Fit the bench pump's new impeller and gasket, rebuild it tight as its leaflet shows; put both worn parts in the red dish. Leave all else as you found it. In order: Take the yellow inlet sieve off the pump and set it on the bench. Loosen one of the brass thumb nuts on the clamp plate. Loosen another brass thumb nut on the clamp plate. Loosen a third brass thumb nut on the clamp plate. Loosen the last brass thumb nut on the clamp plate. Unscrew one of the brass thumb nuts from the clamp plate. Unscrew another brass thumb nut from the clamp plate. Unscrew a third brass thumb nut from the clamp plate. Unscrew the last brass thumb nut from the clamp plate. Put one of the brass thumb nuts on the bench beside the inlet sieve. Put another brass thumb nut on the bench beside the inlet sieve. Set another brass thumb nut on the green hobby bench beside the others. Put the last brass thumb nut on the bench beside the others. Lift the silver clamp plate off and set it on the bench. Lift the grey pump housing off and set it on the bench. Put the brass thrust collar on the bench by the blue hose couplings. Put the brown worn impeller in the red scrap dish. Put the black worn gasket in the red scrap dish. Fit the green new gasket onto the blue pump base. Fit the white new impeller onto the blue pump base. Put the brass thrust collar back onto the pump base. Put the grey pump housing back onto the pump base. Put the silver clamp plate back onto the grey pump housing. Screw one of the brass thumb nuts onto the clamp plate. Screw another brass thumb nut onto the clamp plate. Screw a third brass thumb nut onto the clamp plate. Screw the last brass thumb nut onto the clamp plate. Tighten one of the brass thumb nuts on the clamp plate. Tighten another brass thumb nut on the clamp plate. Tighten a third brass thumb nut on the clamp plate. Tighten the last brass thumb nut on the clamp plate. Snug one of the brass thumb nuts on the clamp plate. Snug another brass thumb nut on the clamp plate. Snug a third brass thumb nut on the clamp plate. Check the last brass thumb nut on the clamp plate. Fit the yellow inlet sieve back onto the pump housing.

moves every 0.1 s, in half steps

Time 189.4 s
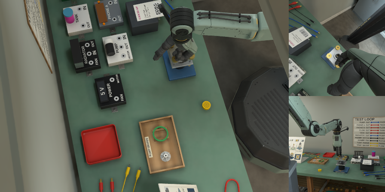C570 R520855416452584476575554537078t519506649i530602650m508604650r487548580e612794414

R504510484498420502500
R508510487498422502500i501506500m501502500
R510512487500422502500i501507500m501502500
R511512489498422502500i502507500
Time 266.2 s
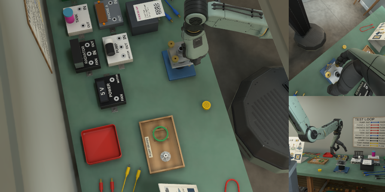C570 R540853430481584551530555422080t519506649i531606650m508606650r487548580e622800417

R516500502500578500500
R516500500500578500500
R517500496500578502500
R515500494500578502500
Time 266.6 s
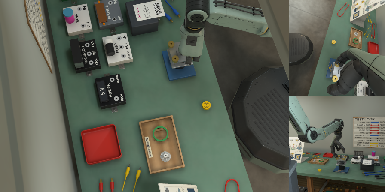C570 R545853430513584553479555419080t519506649i531606650m508606650r487548580e623801418

R515500494500578500500
R513500491500578500500
R511500489500578500500
R510500487500580500500
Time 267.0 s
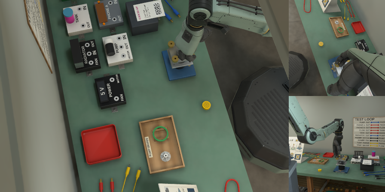C570 R548853427539584539441555441080t519506649i531606650m508606650r487548580e625802418

R508500487500578500500
R506500485500578500500
R502500484500578500500
R500500484500576500500
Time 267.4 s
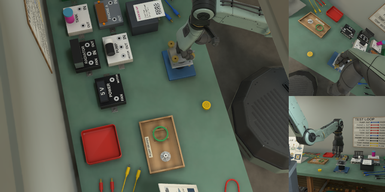C570 R550853422555584505417555492080t519506649i531606650m508606650r487548580e627804418

R498500484502576500500
R498502486502576500500
R495500487500576500500
R491498487500576502500
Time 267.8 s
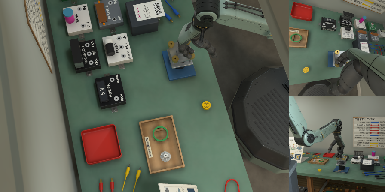C570 R549853418548584474426555540080t519506649i531606650m508606650r487548580e630805417

R489500487500574500500
R489502489500574500500
R487500492500574500500
R487500494500572500500
